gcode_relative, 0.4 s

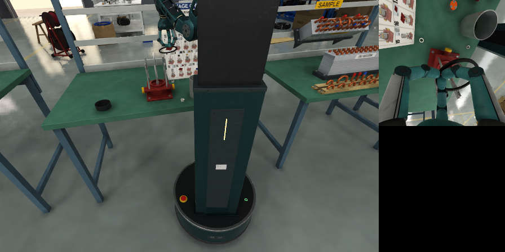R 409 269 1023, -20 -5 -98, -98 3 20, 4, tips 0 -13 136, 8 4 137, -7 4 137. Base. Camera -720 102 1328, 79 5 -62, 3 -100 -3

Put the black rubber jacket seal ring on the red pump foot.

G91 G1 X-34.9 Y59.9 Z13.1 A-1.1 B0.9 C1.4 S0.0
